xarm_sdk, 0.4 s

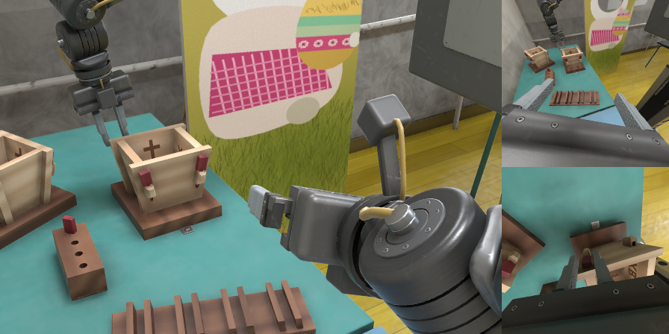R 537 -539 136, -16 4 -99, -98 -8 16, 28. L 481 129 340, -19 -91 -38, -92 30 -25, 110. Base. Camera 719 486 617, -37 -79 -48, -90 43 0
right.set_servo_cartesian([536.9, -539.5, 136.2, 170.9, 3.1, -86.1])
right.set_gripper_position(216)
left.set_servo_cartesian([480.8, 128.5, 340.1, -146.2, -63.0, -139.0])
left.set_gripper_position(850)
base.move(0.0, 0.0, 0.0)

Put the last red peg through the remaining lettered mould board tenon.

right.set_servo_cartesian([551.1, -526.7, 177.2, 172.1, 3.1, -91.1])
left.set_servo_cartesian([480.2, 129.0, 339.9, -146.1, -63.0, -139.0])
